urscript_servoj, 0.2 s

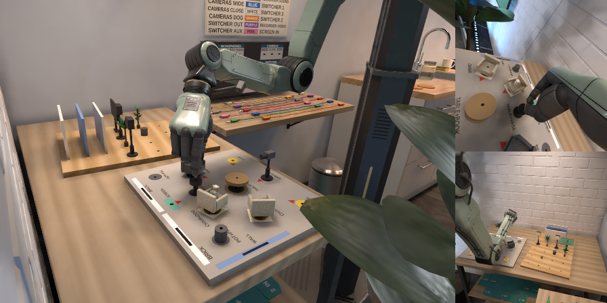R joints -56 17 90 27 -76 -43, 312 539 85, -1 5 -100, -16 99 5, 0, tips 20 44 148, 22 68 150, 8 54 76, -14 52 68. Torso joints 763. Base. Camera 60 1111 397, 27 -88 -40, -95 -32 5
servoj([-0.9826, 0.2905, 1.5645, 0.4677, -1.3292, -0.7420])
rq_move(255)
set_thumb([0.020, 0.044, 0.148])
set_index([0.022, 0.068, 0.150])
set_middle([0.008, 0.054, 0.076])
set_ring([-0.014, 0.052, 0.068])
set_torso([0.763])
set_base([0.000, 0.000, 0.0000])

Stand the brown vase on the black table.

servoj([-0.9827, 0.2903, 1.5640, 0.4679, -1.3276, -0.7423])
set_thumb([0.021, 0.056, 0.144])
set_index([0.024, 0.058, 0.146])
set_ring([-0.013, 0.051, 0.068])
set_base([0.000, 0.000, -0.0001])
